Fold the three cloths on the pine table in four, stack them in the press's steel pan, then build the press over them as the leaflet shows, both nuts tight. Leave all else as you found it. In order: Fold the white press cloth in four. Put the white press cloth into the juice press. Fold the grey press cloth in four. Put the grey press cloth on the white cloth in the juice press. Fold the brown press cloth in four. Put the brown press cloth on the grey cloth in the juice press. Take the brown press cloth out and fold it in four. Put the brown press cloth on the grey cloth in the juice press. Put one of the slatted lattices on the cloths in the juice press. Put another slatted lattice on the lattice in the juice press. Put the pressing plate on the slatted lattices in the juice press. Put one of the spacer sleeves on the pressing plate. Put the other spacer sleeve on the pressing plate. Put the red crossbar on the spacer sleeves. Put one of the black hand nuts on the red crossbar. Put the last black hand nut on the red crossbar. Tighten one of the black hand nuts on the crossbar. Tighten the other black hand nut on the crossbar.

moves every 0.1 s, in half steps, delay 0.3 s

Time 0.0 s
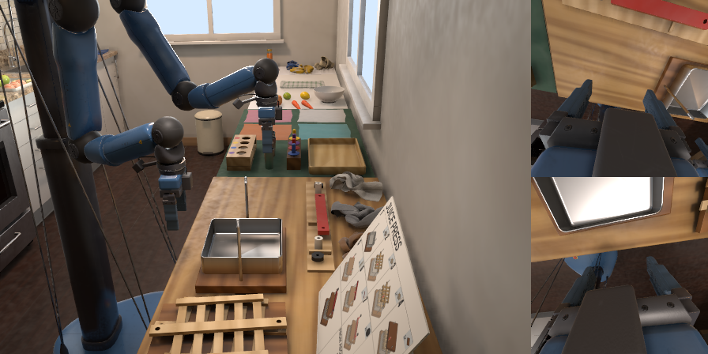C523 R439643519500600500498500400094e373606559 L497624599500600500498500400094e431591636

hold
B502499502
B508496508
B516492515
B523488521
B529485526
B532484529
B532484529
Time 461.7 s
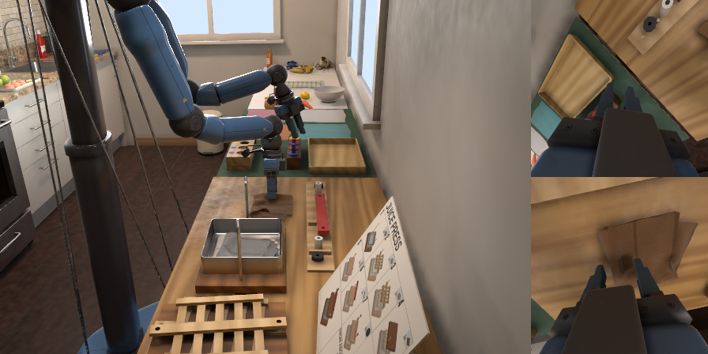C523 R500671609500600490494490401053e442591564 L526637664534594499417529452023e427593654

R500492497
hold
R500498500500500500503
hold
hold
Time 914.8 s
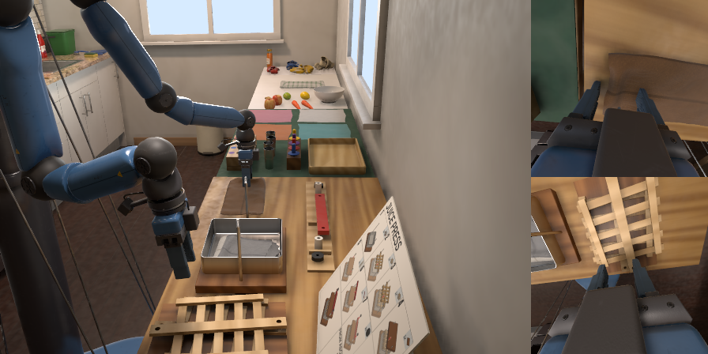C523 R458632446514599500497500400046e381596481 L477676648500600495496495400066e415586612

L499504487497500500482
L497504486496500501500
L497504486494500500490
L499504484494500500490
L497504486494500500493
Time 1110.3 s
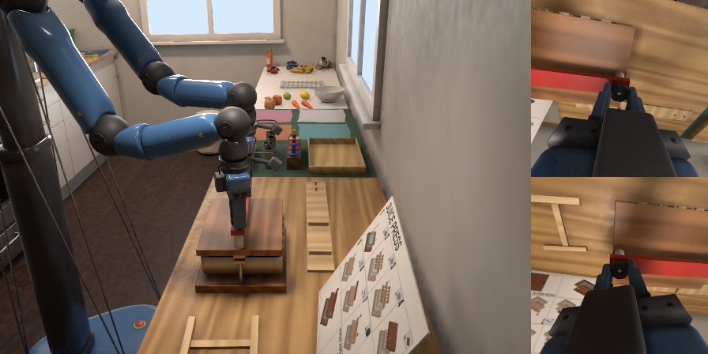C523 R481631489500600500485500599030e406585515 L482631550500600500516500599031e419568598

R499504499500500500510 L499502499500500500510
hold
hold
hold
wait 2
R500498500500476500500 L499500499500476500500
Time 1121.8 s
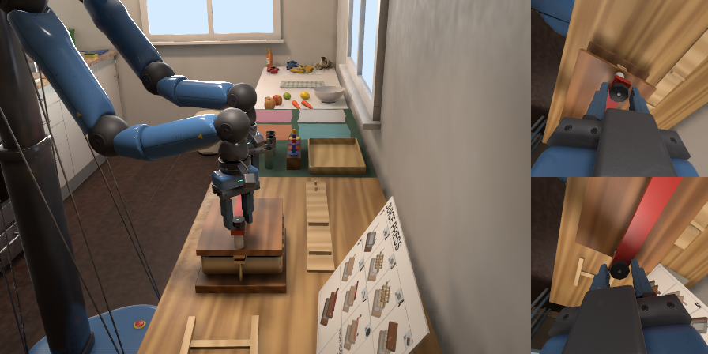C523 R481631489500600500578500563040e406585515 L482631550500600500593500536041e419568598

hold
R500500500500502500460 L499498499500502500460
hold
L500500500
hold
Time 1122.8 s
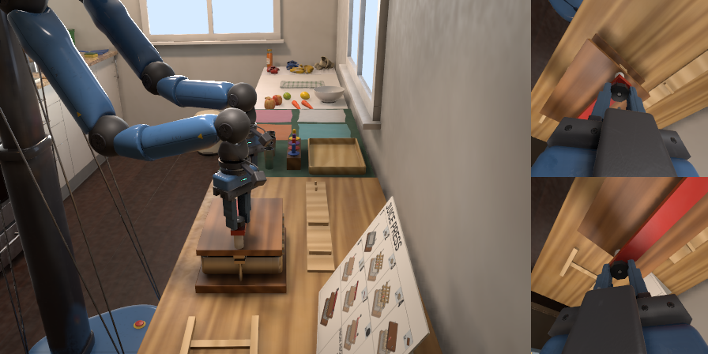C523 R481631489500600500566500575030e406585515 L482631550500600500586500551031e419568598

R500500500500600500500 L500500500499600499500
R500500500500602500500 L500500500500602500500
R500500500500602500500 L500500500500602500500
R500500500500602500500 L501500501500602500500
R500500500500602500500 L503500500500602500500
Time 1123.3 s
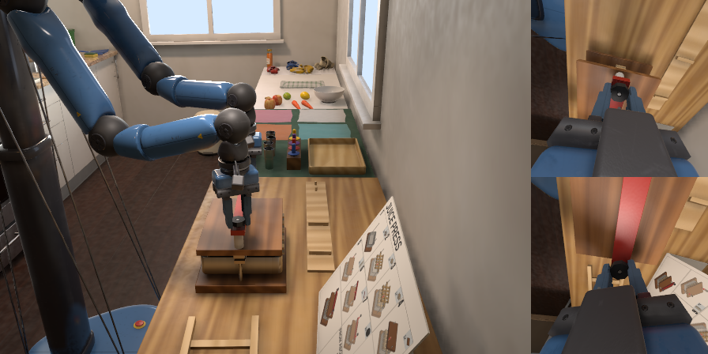C523 R480631489500600500597500522030e406585515 L482631550500600500600500491031e419569598

R500500500500602500500 L503500500500602500500
R501500501500602500500 L503500500500602500500
R501500501500602500500 L503500500500602500500
R503500500500602500500 L504500499500602500500
R503500500500602500500 L504500499500602500500
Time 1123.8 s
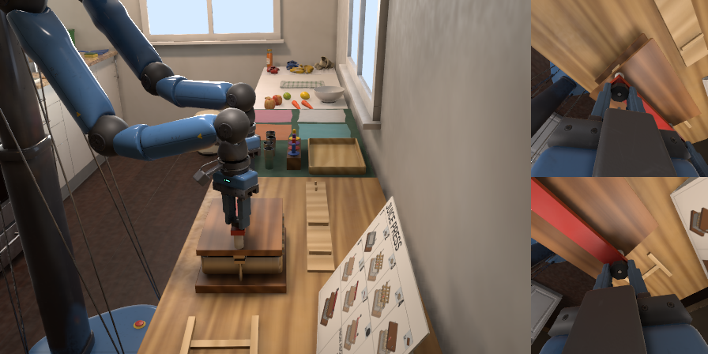C523 R480631489500600500566500425030e406585515 L482631550500600500539500408031e418569598

R503500500500602500500 L504500499500602500500
R501500499500602500500 L503500497500602500500
R501500499500602500500 L504500496500602500500
R501500499500602500500 L504500496500602500500
R501500499500602500500 L504500496501602499500
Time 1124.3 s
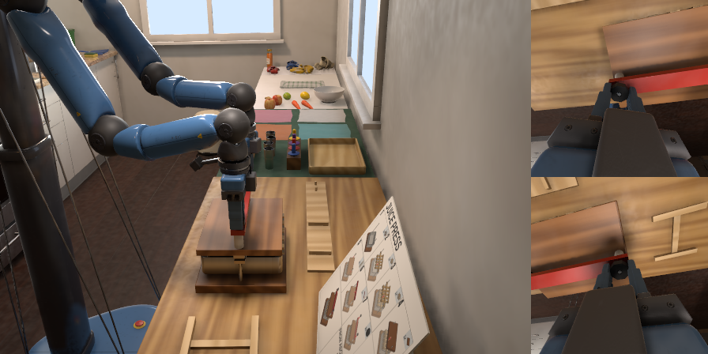C523 R480631489500600500474500403030e406585515 L482631551500600500446500416031e418569599

R503500497500602500500 L503500494501604499500
R503500497500602500500 L503500494501602499500
R501500499500602500500 L501500496500602500500
R501500499500602500500 L500500494500602500500
R500500497500602500500 L500500494499602499500
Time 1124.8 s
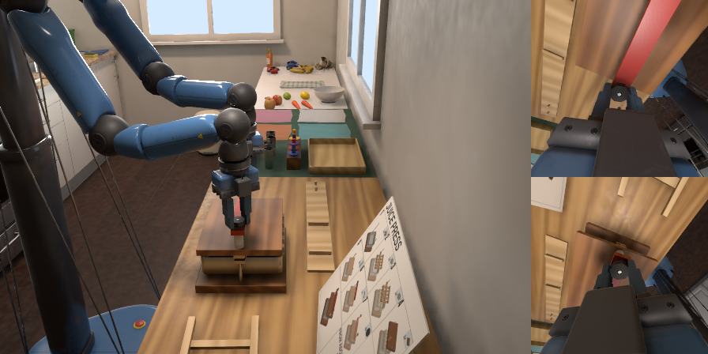C523 R480631490500600500409500458030e406585515 L482631551499600500401499489031e419569598

R500500497500604500500 L500500494499604499500
R500500497500604500500 L500500494500604500500
R500500497500602500500 L499500496500602500500
R500500497500602500500 L499500496499602499500
R500500497500602500500 L499500496500602500500
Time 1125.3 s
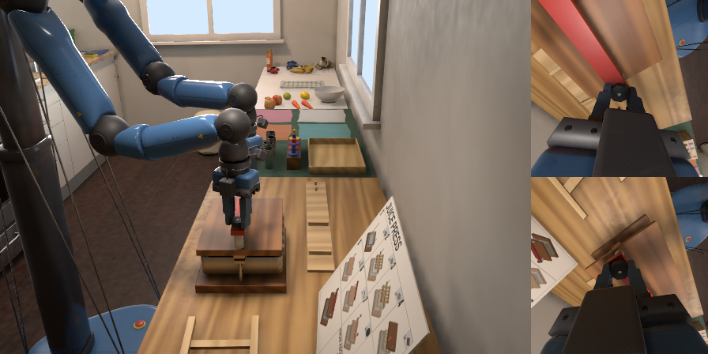C523 R481631490500600500421500561030e406585515 L482631551500600500443499582031e419568598

R500500497500594500500 L497500497500594500500
R499500499500558500500 L497500497500558500500
R499500499500520500500 L497500497500520500500
hold
hold
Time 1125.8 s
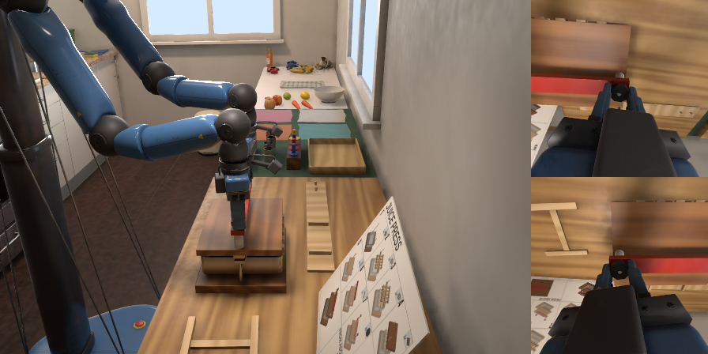C523 R481632489500600500490500599030e406585515 L482631550500600501521499598031e419568598

hold
hold
hold
R497500497
hold
hold
R497500497500500500510 L499500499500500500510
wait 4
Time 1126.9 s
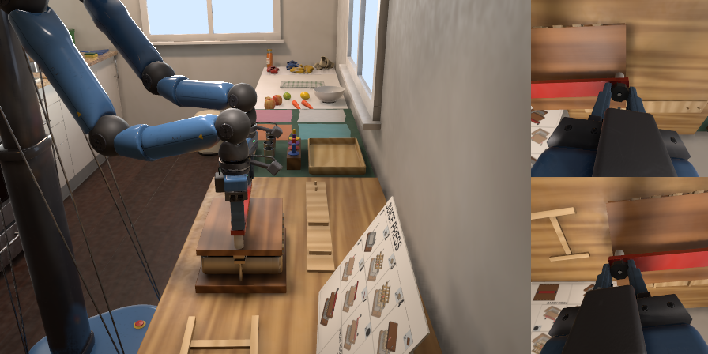C523 R481632489500600500493500600030e406585515 L482631550500600501525499597031e419568598

hold
R500500503500476500500 L499500501499476499500
R500500503500436500500 L499500501499434499500
R500498500500408500500 L500500500500408500500
R500498500500400500500 L500498500500400500500
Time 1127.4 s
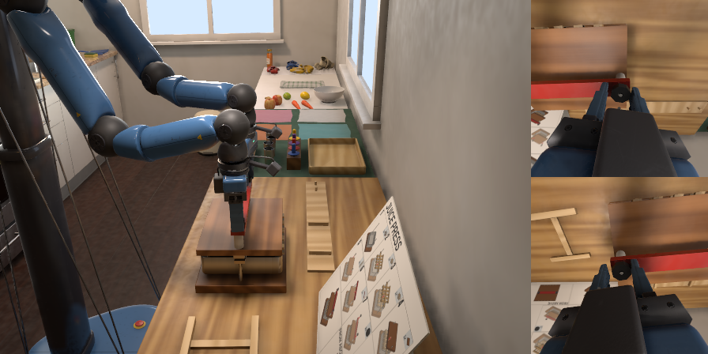C523 R480632489500600500486500599040e406585515 L482631550500600500517500598041e418569598

R500500500500398500500 L500498500500398500500
R500500500500398500500 L500500500499398501500
R500498500500398500500 L500500500500398500500
R499498501500398500500 L499498501500398500500
R499500501500398500500 L499498501500398500500
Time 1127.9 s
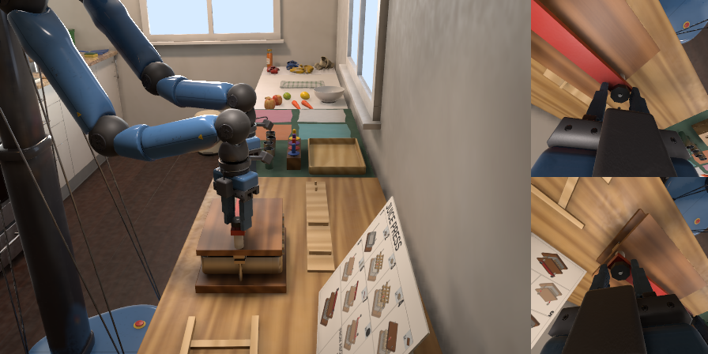C523 R480632489500600500412500547040e406585515 L482631550500600500431500572041e419569598

R500500500500398500500 L500500500500398500500
R500500500500398500500 L499500499500398500500
R500498500500398500500 L499498499500398500500
R500498500500398500500 L500498500500398500500
R500500500500398500500 L500500500500398500500
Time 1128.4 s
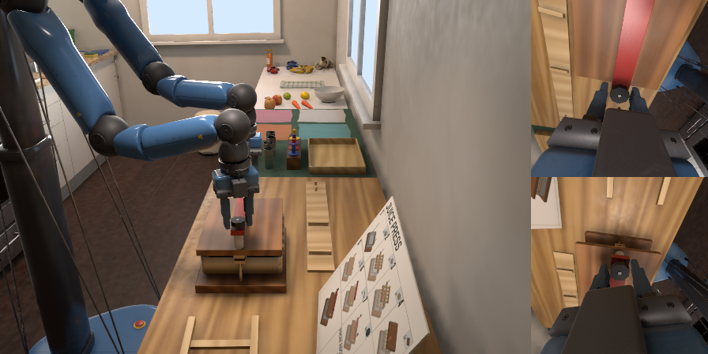C523 R480632489500600500412500453040e406585515 L482631550500600500402500482041e419568598

R499500499500398500500 L499500501500398500500
R497500500500398500500 L500498500499398499500
R499498501500398500500 L500500500499398499500
R500498500500398500500 L499500501500398500500
R500498500500398500500 L499500501499398501500
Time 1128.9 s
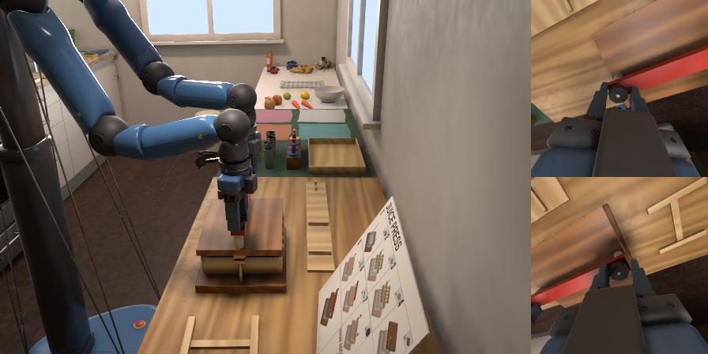C523 R480632489500600500480500402040e406585515 L482631550500600500451500413041e419568598

R500500500500398500500 L500500500500398500500
R500500500500398500500 L500500500500398500500
R500500500500398500500 L500498500500398500500
R499500501499398499500 L500498500500398500500
R499498501499398499500 L500498500500398500500
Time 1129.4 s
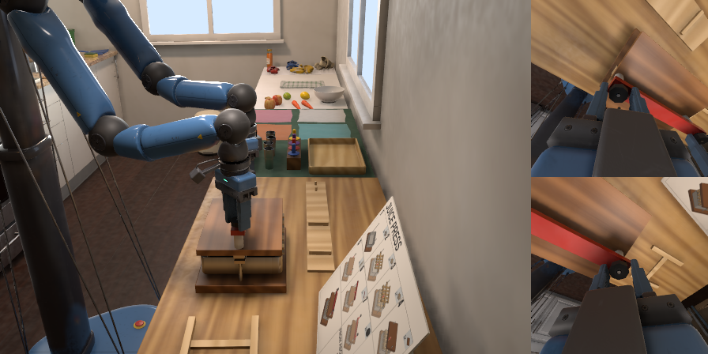C523 R480632489500600500571500429040e406585515 L482632550500600500545500411041e419569598

R500498500500398500500 L500500500499398499500
R500498500500398500500 L500500500499398499500
R500500500500398500500 L499500501500398500500
R500500500500398500500 L499498501500398500500
R500500500500422500500 L500498500500422500500
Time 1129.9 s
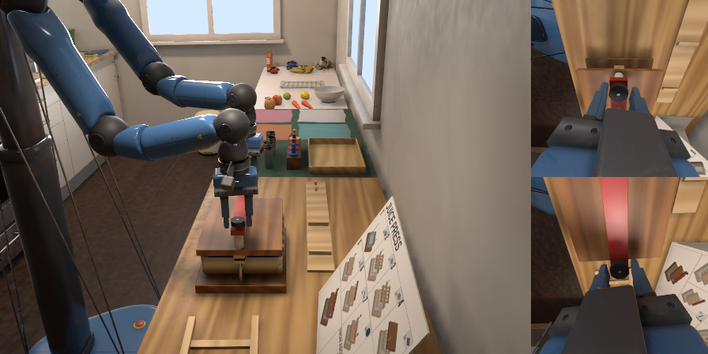C523 R480631489500600500598500519040e406585515 L482631550500600500599500489041e419569598

R499500501500464500500 L500500500500464500500
hold
L499500499500500500500
hold
hold
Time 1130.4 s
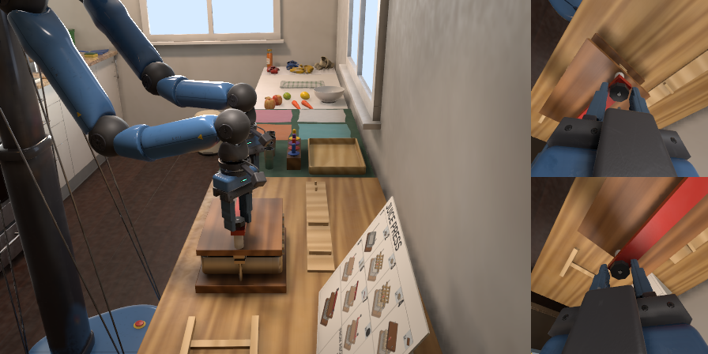C523 R480632489500600500566500575040e406585515 L482631550500600500586500551041e419569598

hold
hold
R500498500
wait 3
R500500500499498499460 L499498501500500500460
hold
R499498501500500500500
L500500500
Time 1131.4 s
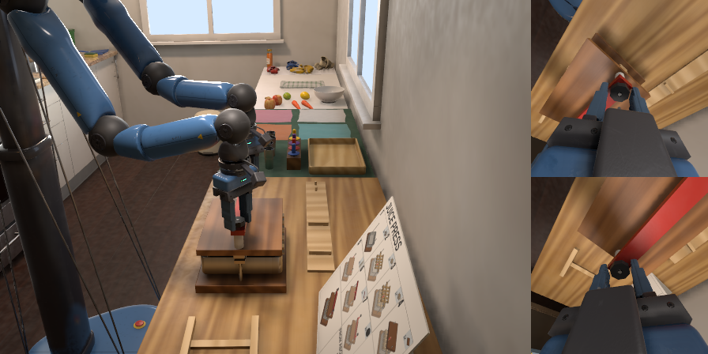C523 R480631489500600500566500575040e406585515 L482631550500600500586500551041e419569598

hold
hold
R500500500500524500500 L500500500500524500500
R500500500500566500500 L500500500500564500500
R500500500500592500500 L500500500500592500500
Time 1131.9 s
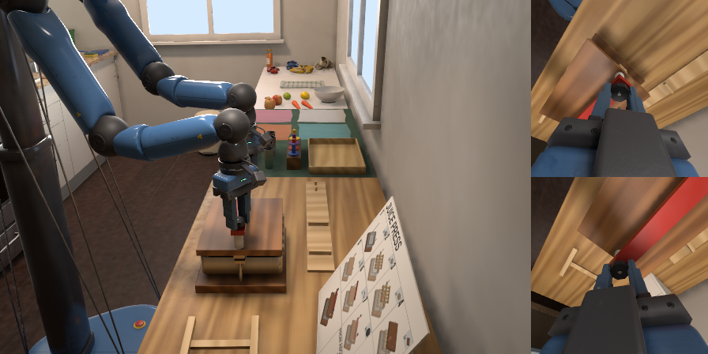C523 R481631489501600500566500575030e406585515 L482631550500600500586500551031e419569598

R500500500500600500500 L500500500500602500500
R500500500500602500500 L500500500500602500500
R500500500500602500500 L501500501500602500500
R500500500500602500500 L501500501500602500500
R500500500500602500500 L503500500500602500500
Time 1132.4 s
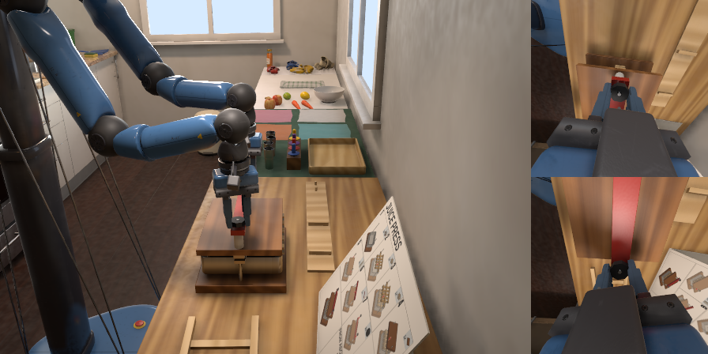C523 R480631489500600500600500503030e406585515 L482631550500600500596500472031e418569598

R500500500500602500500 L503500500500602500500
R500500500500602500500 L503500500500602500500
R500500500500602500500 L504500499500602500500
R501500499500602500500 L504500499500602500500
R501500499500602500500 L504500499501602499500
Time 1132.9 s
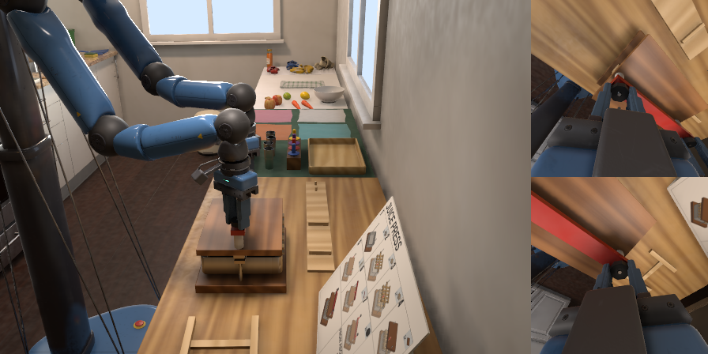C523 R480632489500600499558500419030e406585515 L482631550500600500530500405031e418569598

R501500499500602500500 L503500497501602499500
R501500499500602500500 L503500497501602499500
R501500499500602500500 L504500496501602499500
R501500499500604500500 L504500496501602499500
R501500499500602500500 L503500494501602499500
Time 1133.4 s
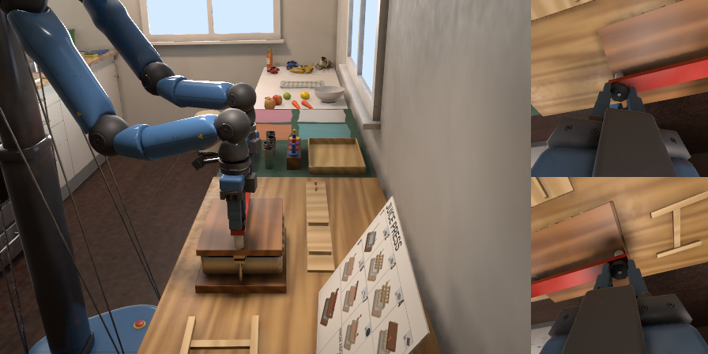C523 R480632489499600500465500406030e406585515 L482631551499600500438499422031e418569598

R501500499500602500500 L503500494500602497500
R501500499500602500500 L503500494499604499500
R501500499499602499500 L501500496499604499500
R501500499499602499500 L500500494499602499500
R500500497500580500500 L500500494499578499500
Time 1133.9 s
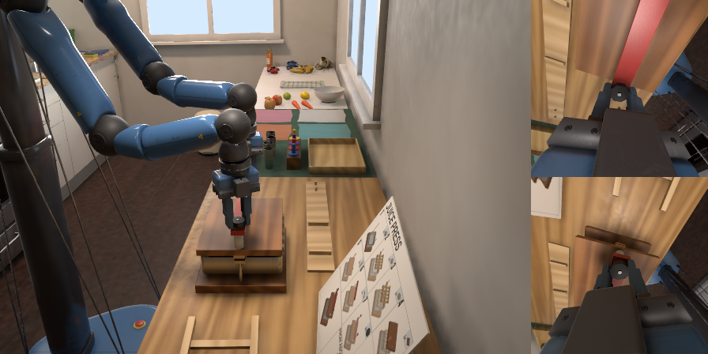C523 R480632489499600500405500468030e406585515 L482631551499600500400499498031e419569598

R500500497500538500500 L500500494499538499500
hold
hold
R500500497500544500500 L499500496499542499500
R500500497500588500500 L499500496499586499500
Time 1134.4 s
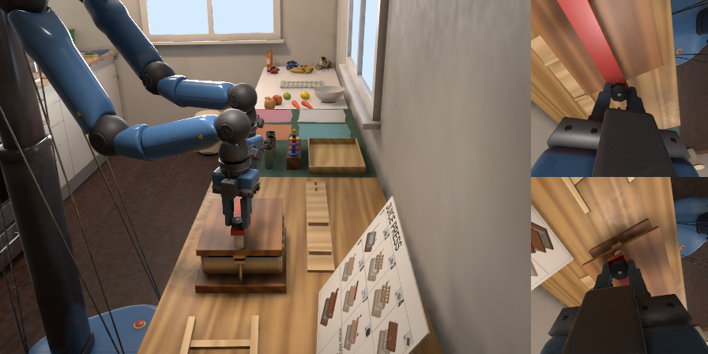C523 R480632489500600501405500532030e406585515 L482631551500600500420499560031e419568598

R500500497500600500500 L499500496500602500500
R500500497500602500500 L499500496500602500500
R500500497500604500500 L499500496500602500500
R499500499500596500500 L497500497500596500500
R499500499500558500500 L497500497500560500500
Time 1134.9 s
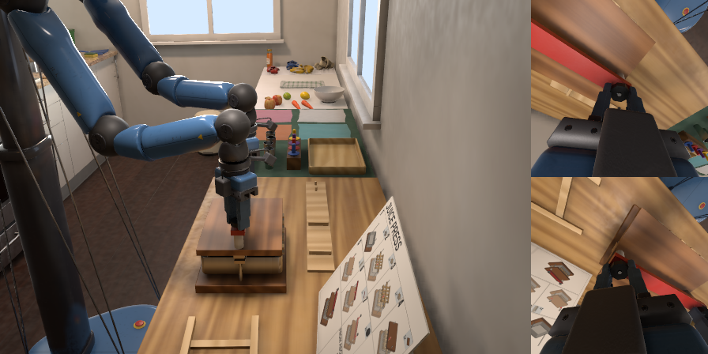C523 R481632489500600501450500587030e406585515 L482631550500600501479499598031e419568598

R499498499500520500500
hold
hold
R499498499500500500510 L499500499500500500510
hold
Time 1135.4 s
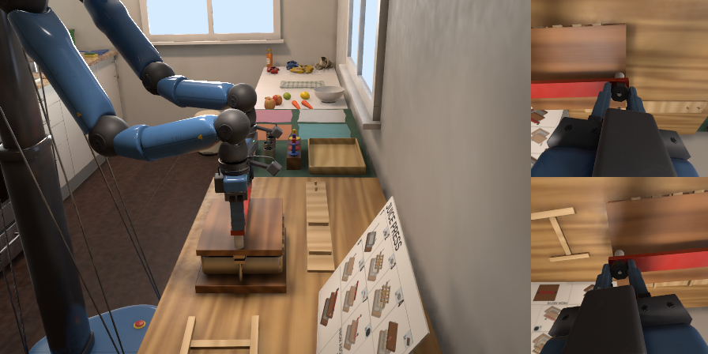C523 R481632489500600500494500600030e406585515 L482632550500600500525499597031e419569598

hold
hold
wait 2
R500500500500492500500 L500500500500492500500
R500500503500456500500 L500500500500456500500
R500500503500418500500 L500498500500418500500
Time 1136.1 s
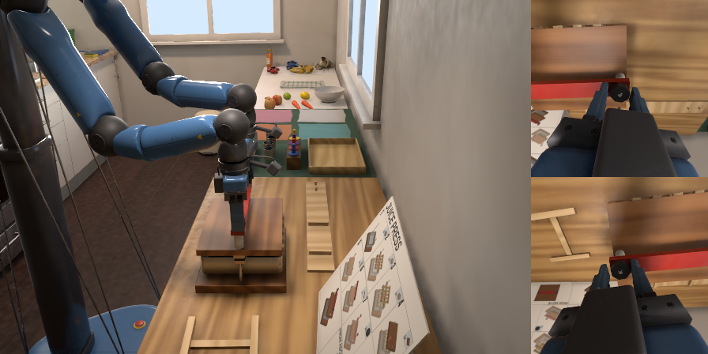C523 R480632489500600500494500600040e406585515 L482632550500600501525499597041e419568598

R500500500500400500500 L499498501499402499500
R499500499500398500500 L499498501499398499500
R497498500500398500500 L500500500500398500500
R499498501500398500500 L500500500500398500500
R500500500500398500500 L500500500500398500500
